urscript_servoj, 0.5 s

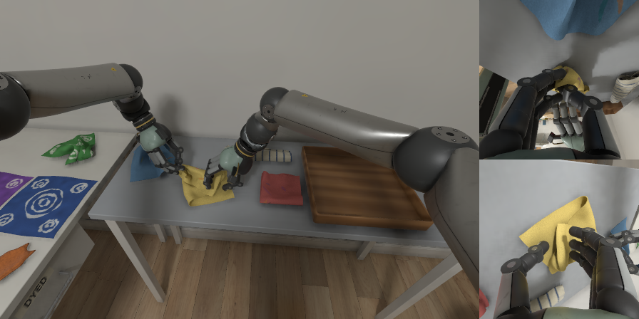R joints 89 8 -92 66 -62 15 62, 615 113 39, 0 50 -87, 0 87 50, 32, tips 0 -26 145, 23 24 146, 0 24 147, -23 24 147. L joints 108 27 -136 55 -56 63 -82, 649 246 62, -17 -47 -87, 88 -47 8, 0, tips 0 5 145, 23 1 144, 0 -11 150, -23 2 144. Torso joints 616. Base. Camera 141 9 551, 75 7 -66, 9 -100 0
servoj([1.5588, 0.1438, -1.6085, 1.1596, -1.0744, 0.2686, 1.0793]) # right
rq_move(191) # right
set_thumb([0.000, -0.026, 0.145]) # right
set_index([0.023, 0.024, 0.146]) # right
set_middle([0.000, 0.024, 0.147]) # right
set_ring([-0.023, 0.024, 0.147]) # right
servoj([1.8764, 0.4648, -2.3691, 0.9581, -0.9856, 1.0994, -1.4381]) # left
rq_move(255) # left
set_thumb([0.000, 0.005, 0.145]) # left
set_index([0.023, 0.001, 0.144]) # left
set_middle([0.000, -0.011, 0.150]) # left
set_ring([-0.023, 0.002, 0.144]) # left
set_torso([0.616])
set_base([0.000, 0.000, 0.0000])

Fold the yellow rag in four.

servoj([1.5514, 0.0840, -1.6121, 1.1083, -1.0662, 0.2614, 1.0858]) # right
rq_move(190) # right
set_thumb([0.000, -0.008, 0.138]) # left
set_middle([0.000, 0.005, 0.143]) # left
set_ring([-0.023, 0.002, 0.143]) # left
set_base([0.000, 0.000, 0.0004])
